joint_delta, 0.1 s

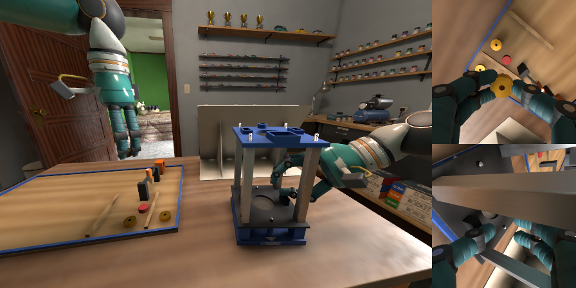R joints 64 46 -57 83 -67 49 119, 523 -16 96, 3 81 -59, 2 59 81, 20, tips 0 -18 145, 12 19 146, -12 19 146. L joints 81 86 -66 117 -84 85 113, 407 312 183, 0 0 -100, 45 89 0, 14, tips 0 16 144, 12 -15 146, -12 -15 146. Torso joints 470. Base. Head 19 17. Camera 195 31 286, 90 32 -30, 33 -94 0

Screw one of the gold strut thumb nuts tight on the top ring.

R500499500500500500499504t500496501i500500500m500500500 L549414508451505548580486t500471484i500523489m500524489 B500500500
